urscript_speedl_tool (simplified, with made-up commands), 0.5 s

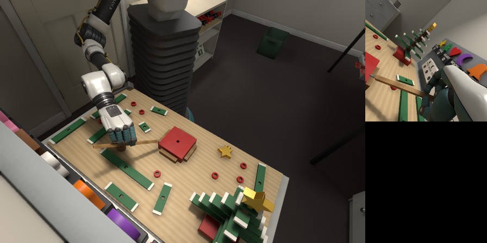R -118 509 308, 21 86 -46, 62 -48 -62, 0, tips 17 35 106, 19 55 108, 7 45 63, -10 43 56, -22 42 51. Base. Camera 637, 8 77 64, 99 -11 0

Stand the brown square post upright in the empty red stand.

speedl(in_tool([0.072, 0.067, -0.023, -0.23, -0.12, -0.65]), a=5)
rq_move(255)
set_thumb([0.000, 0.000, 0.000])
set_index([0.000, -0.001, -0.003])
set_middle([0.000, 0.000, 0.000])
set_ring([0.000, 0.000, 0.000])
set_little([0.000, 0.000, 0.000])
set_base([0.000, 0.000, 0.000])
